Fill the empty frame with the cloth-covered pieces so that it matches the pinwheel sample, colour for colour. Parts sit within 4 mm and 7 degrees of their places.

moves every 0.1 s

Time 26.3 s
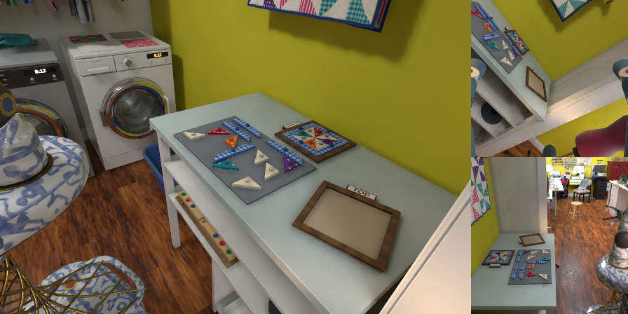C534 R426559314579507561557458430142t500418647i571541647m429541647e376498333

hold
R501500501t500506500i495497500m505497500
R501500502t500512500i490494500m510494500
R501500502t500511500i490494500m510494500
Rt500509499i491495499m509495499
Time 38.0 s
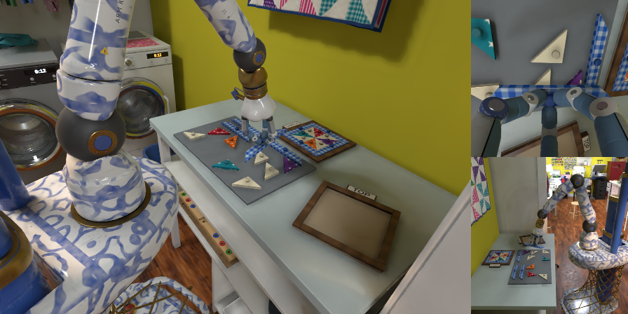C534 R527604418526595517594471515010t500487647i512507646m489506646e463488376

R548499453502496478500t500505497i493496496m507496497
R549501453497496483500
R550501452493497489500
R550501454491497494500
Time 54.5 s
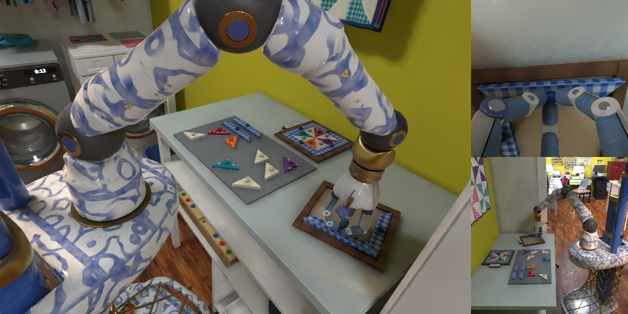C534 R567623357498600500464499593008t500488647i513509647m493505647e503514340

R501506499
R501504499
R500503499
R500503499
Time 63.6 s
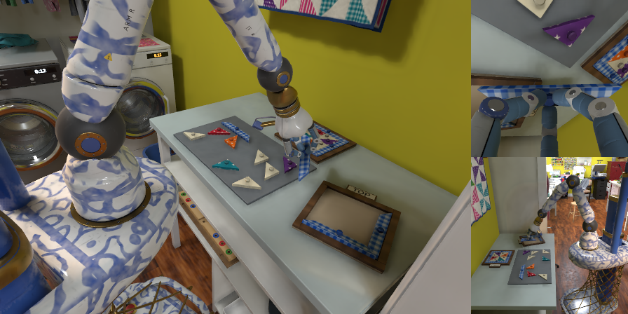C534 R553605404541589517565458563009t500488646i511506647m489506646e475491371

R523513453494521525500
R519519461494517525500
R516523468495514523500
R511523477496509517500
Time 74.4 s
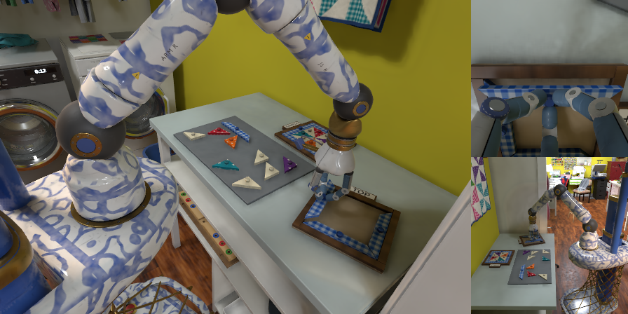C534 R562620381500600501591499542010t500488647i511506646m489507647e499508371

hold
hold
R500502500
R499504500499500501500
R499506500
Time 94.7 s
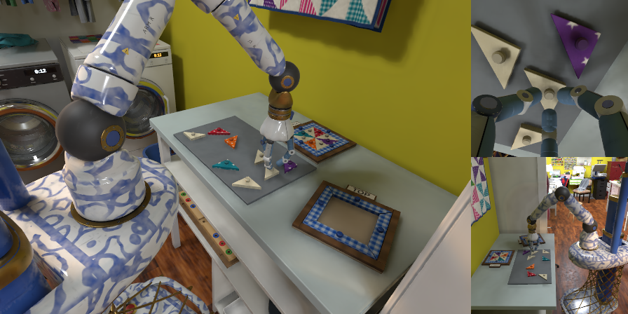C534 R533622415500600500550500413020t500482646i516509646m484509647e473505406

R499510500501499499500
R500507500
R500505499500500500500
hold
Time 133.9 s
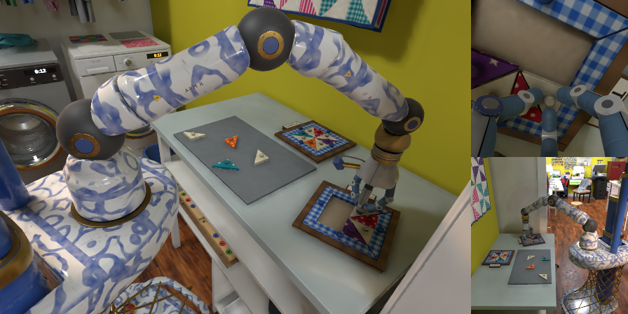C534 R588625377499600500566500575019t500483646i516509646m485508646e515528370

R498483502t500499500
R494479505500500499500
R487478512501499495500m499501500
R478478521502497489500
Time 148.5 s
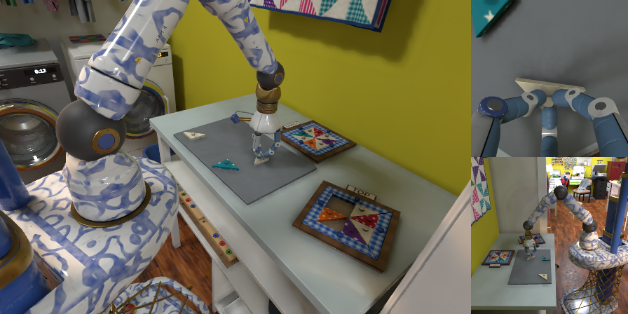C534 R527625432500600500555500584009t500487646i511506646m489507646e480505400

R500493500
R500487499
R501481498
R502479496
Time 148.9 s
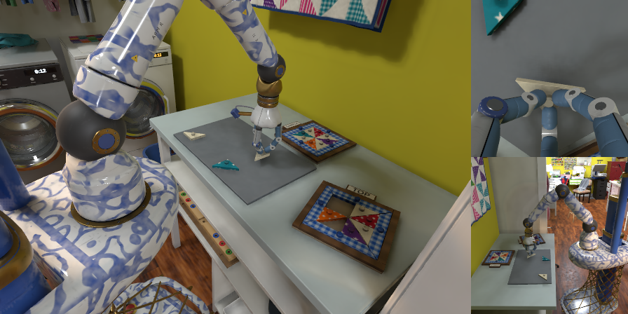C534 R527619432500600500555499584009t500487646i511506646m489507646e479502398

R506478490502501497500
R510480481504504493500
R515483471506509487500
R519487464509513481500
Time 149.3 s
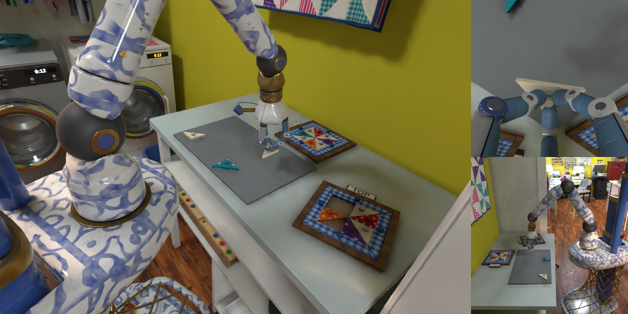C534 R533611423515599507561485578009t500487646i511506646m489507646e473496390

R522491457510518478500
R523495454511522477500
R525498453510524479500
R525500453509525483500
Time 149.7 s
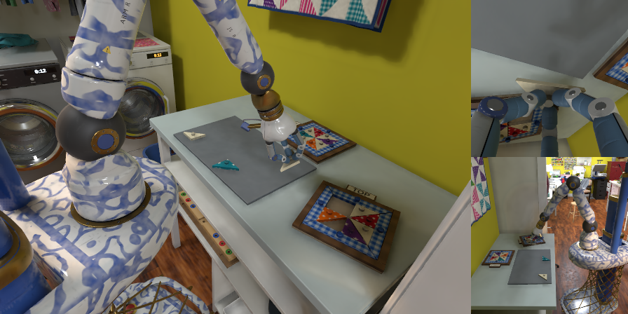C534 R543609406544589512572457555009t500487646i511506646m489507646e467490382

R527501453508525490500
R528501453507525497500
R528502453506524506500
R528503454505524514500
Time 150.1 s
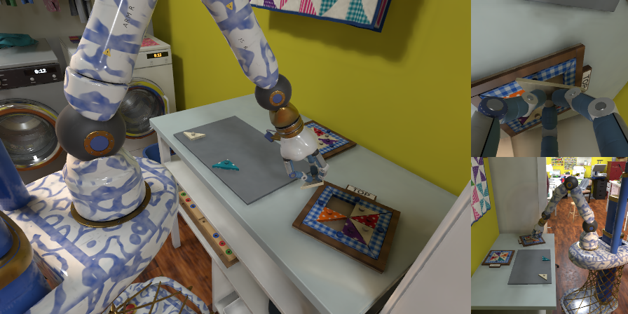C534 R555610387551586504583450522009t500487646i511506646m489507646e473492378

R527506457505524521500
R524509463505523525500
R520512469505519525500
R517514475504515524500
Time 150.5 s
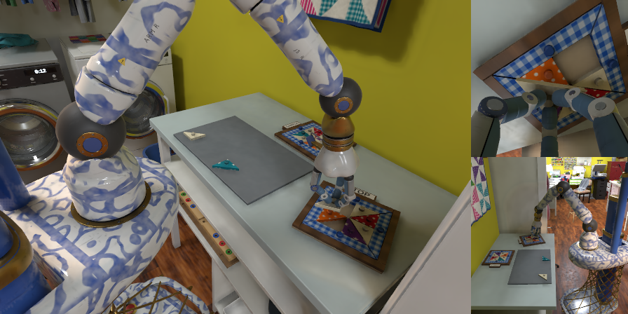C534 R565614369515599499598485487009t500487646i511506646m489506646e490501376

R511515483503509518500
R507514489502505512500
R503509494
R501505498
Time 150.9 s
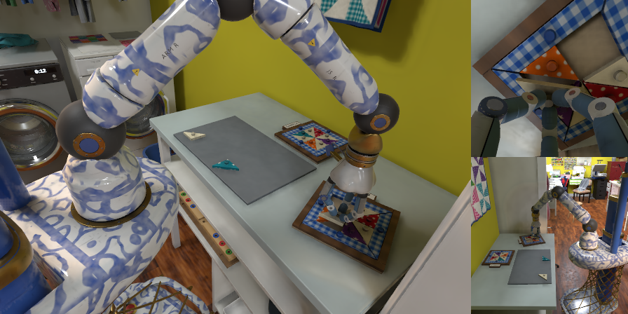C534 R567619365500600501598500480009t500487646i511506646m489506646e501510374

R500502500500500500500
Rm504497498
hold
hold
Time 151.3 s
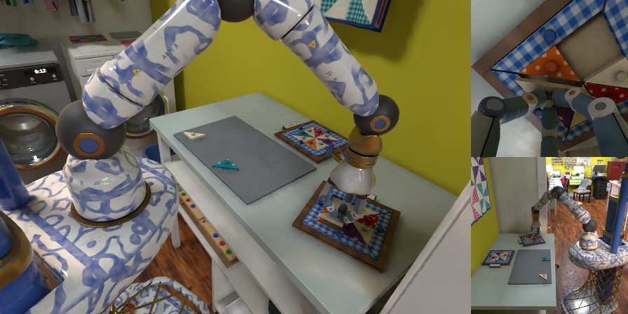C534 R567620365500600501598500480009t500487646i510506646m489507646e502511374

R499502500500499500500
R499505499499498500500
R499507499499498500500
R499507500
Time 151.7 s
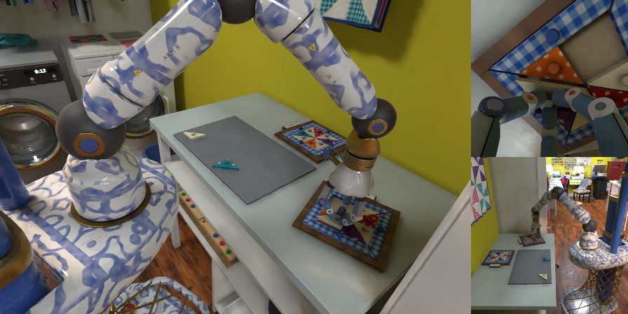C534 R567622365500600500598500482009t500487646i510506646m489507646e502512374

R500507500
R500507500
R500506500
R500505500
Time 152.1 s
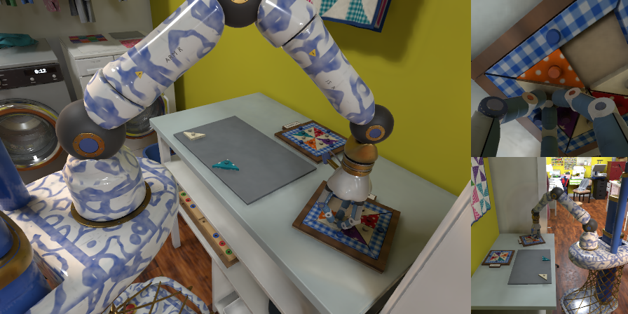C534 R567625365500600500598500482009t500487646i510506646m489507646e503513374

R500504499
R500503500
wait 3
Rt500502499i498498499m503498499
Rt500501500i499500500m501500500
Rt500499500i501500500m499500500
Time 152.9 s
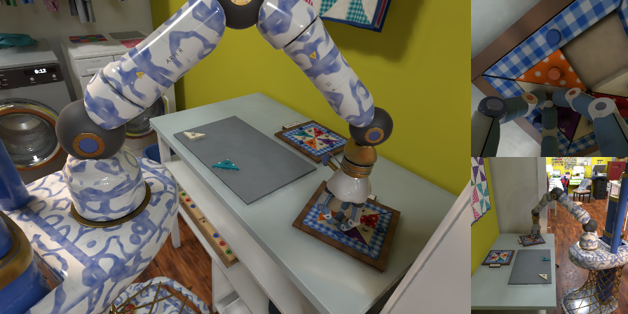C534 R567626365500600500598500482010t500487646i511506646m488507646e504513374

Rt500498500i502501500m498501500
Rt500497500m498501500
Rt500497500i503501500m497502500
Ri503502500
Rt500498500i502501500m497501500
R500497499m498501500
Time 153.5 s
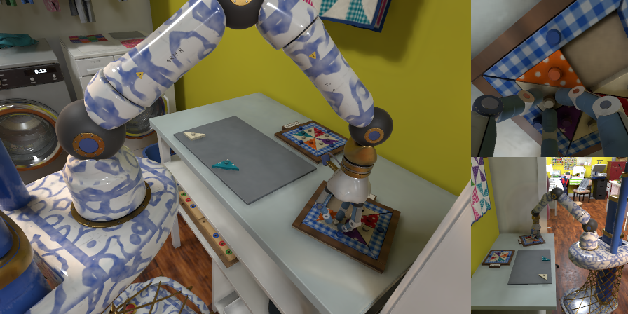C534 R567626365500600500598500482018t500483646i514508646m485509646e504513374

R500491499
R498483502i501501500
R494478506
R486477512501499496500i501501500
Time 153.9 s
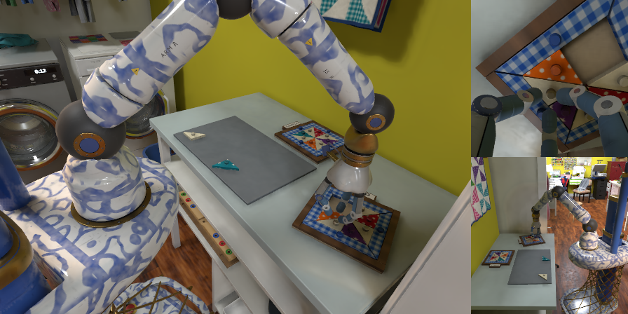C534 R565618367501600500598499482020t500482646i515509646m484509646e501510375

R476478519501498489500
R466480528502496483500
R456484536503494478500
R450489541505492479500
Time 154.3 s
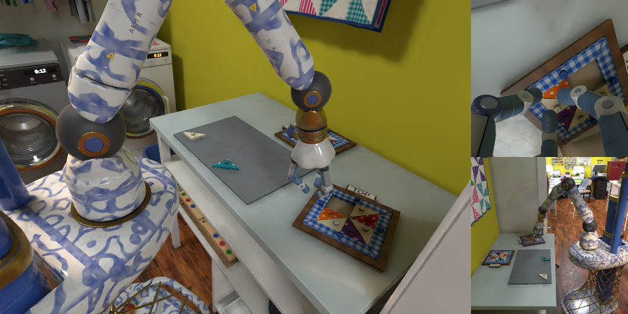C534 R553612377523597504597478487020t500482646i515509646m484509646e480494375

R447493543505490484500
R449496542503490494500
R450499544501489503500
R450501545499489511500
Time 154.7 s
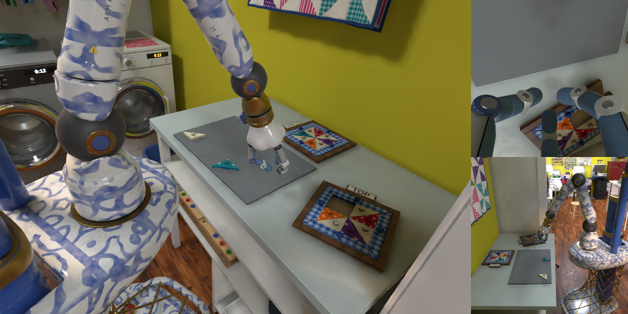C534 R529610397532594513595467502020t500482646i515509646m484509646e463487373

R451502544497490515500
R454504542494490516500
R458507539493490515500
R464511533493492513500
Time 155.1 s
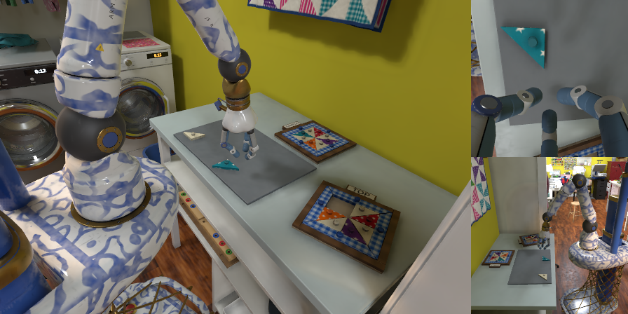C534 R509612414511599508598488518020t500482646i515509646m484509646e458487379

R470515527493493511500
R478516520494495509500
R485515514496497506500
R491511508
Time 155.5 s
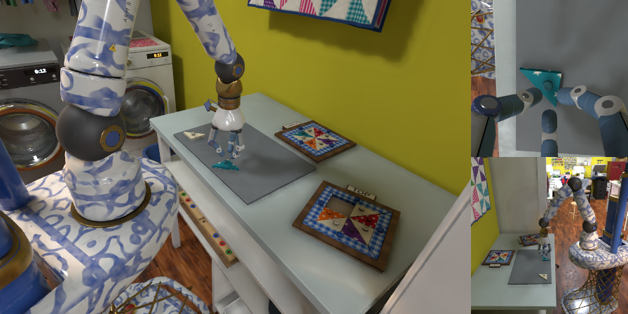C534 R500618421500600500597500524020t500482646i515509646m484509646e461491389

R496508504
hold
hold
R500500499
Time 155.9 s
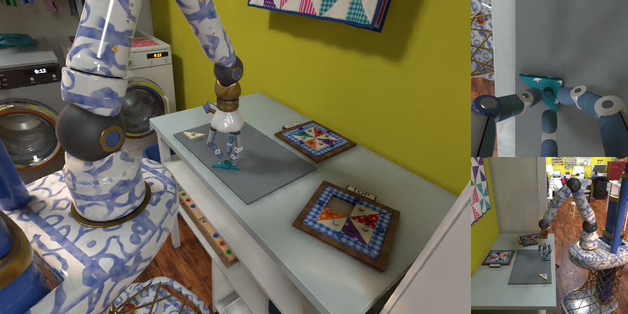C534 R499620422500600501597500524020t500482646i515509646m484509646e462492391

hold
hold
R501504499
R501508498499500501500
R501511498
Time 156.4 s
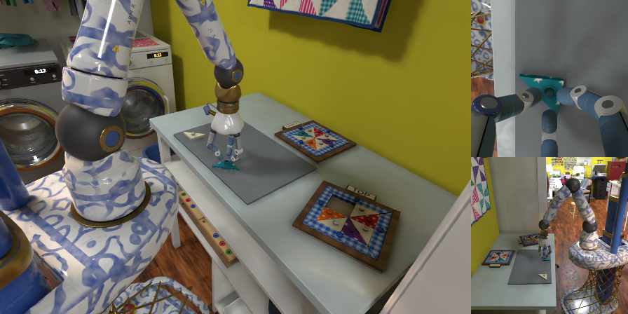C534 R499621421500600500597500524020t500482646i515509646m484509646e463493392

R500511499
R499509500
R500506500
hold
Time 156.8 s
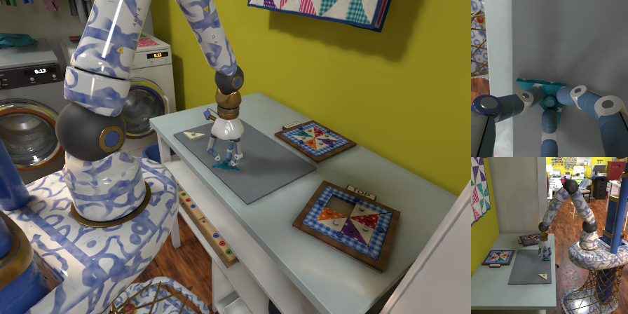C534 R499625421499600500597501524020t500482646i515509646m484509646e465495394

R500501500i501500501
Rt500499501m500500501
hold
Rt500502501i499499501m501500501
Rt500505500i496498500m504498500
Rt500505500i496497500
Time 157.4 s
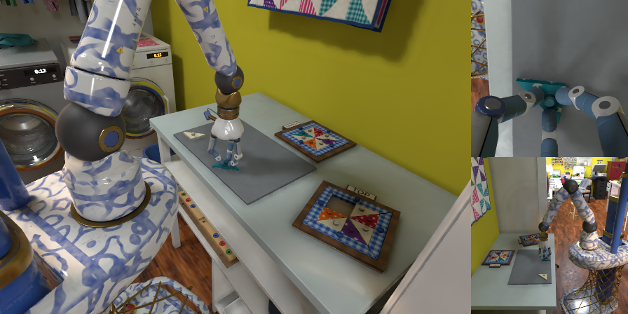C534 R499625421499600500597501524015t500485647i513508647m486508647e465494394

Rt500506500i495497500m505497500
Rt500505500i496497500m504498500
R500502499t500499500i501500500m505497500
Rt500503498i496497498m504498498
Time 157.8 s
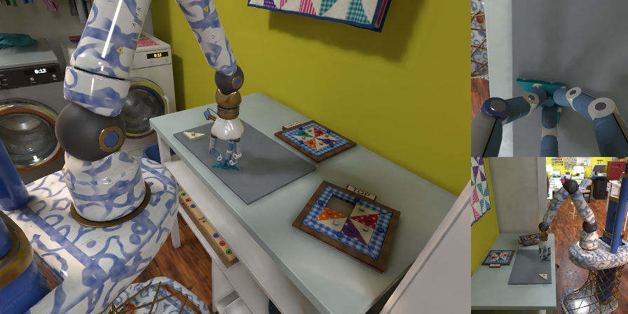C534 R499625421499600500597501524011t500487647i512507647m489506647e465494394

Rt500507496i492495495m507496495
Rm505497496
hold
Rm506496497
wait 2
R500495500
R500488500
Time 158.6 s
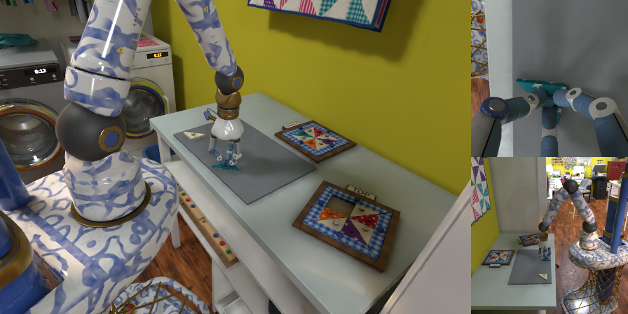C534 R499625421499600500597501524009t500488646i511507646m489506646e465494394

R502481499
R504477498
R511478494501501499500
R519480490502503497500
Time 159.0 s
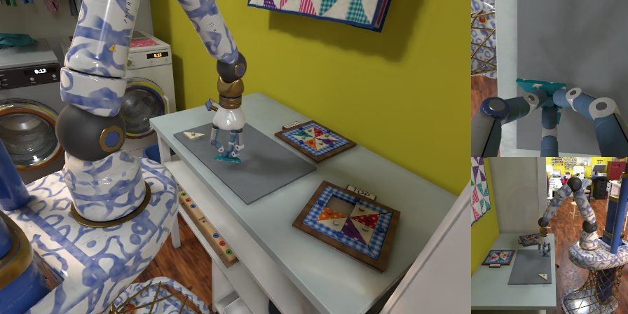C534 R501616420500600501597500524009t500488646i511507646m489506646e461491388

R528483486503507493500
R536487481505512489500
R541492477508517485500
R545495476510521481500
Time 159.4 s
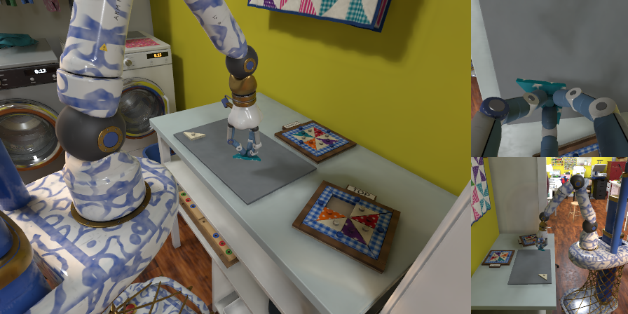C534 R514611414512599506599488511009t500488646i511507646m489506646e460488382

R546498476511523477500
R546500475512523475500
R546500475511522480500t500506498i494494497
R547500475509522487500
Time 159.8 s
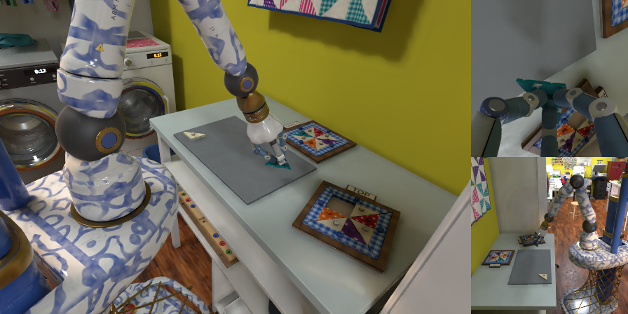C534 R537609403547587513586458471009t500488647i511507646m489506646e463489380

R548501476508522494500
R548501476508522500500
R548502476507522507500
R548503476506522514500
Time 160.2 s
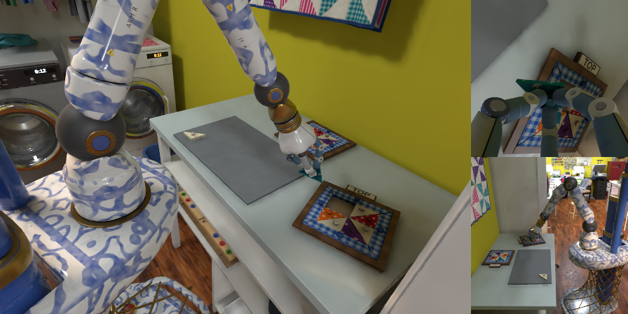C534 R557610393550586506572463441009t500488647i511506647m489506646e475493381

R545506479505521520500
R541508481505521524500
R534512485504517525500
R528514487502513524500
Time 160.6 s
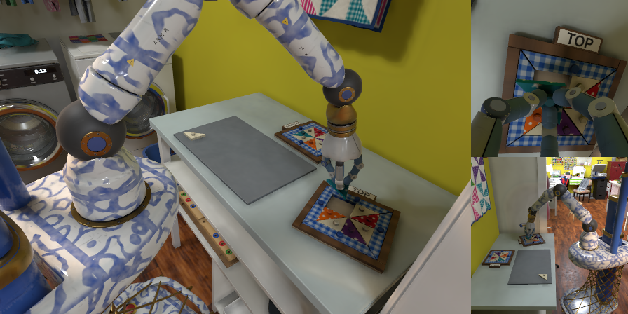C534 R573613386525597501560486421009t500488647i511506647m489506646e494507384

R520514491501509519500
R512513494501505512500
R506509497501502505500
R502505499
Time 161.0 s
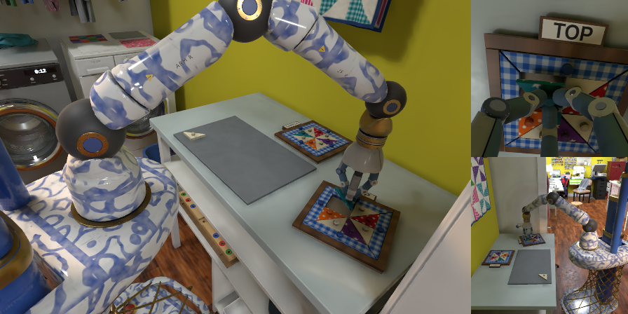C534 R579619382500600501552501415009t500488647i511506647m489506646e507521383

hold
R500500501
hold
hold
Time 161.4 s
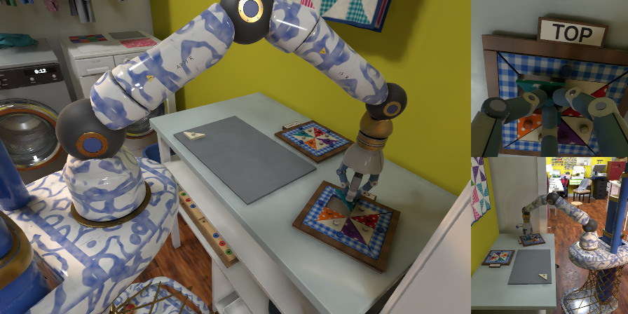C534 R580620382500600501552501415009t500488647i511506647m489506646e507521383

R499502500
R499505499499501501500
R499506499
R500506500
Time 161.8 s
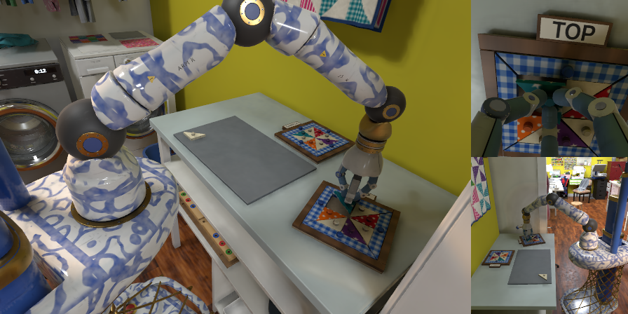C534 R579621382499600501552501414009t500488647i511506647m489506646e508522383

R500506500
R500507500i492495496m505496498
R501507500
R502506500
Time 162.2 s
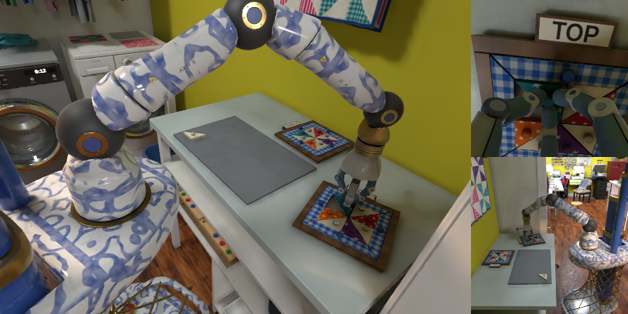C534 R580625382499600501552501414009t500488647i511507647m489506647e509523383

R502504500
R501503500
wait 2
Rt500503498i496497498m503498498
Rt500499500i499500500m501500500
Ri501501500m499501500
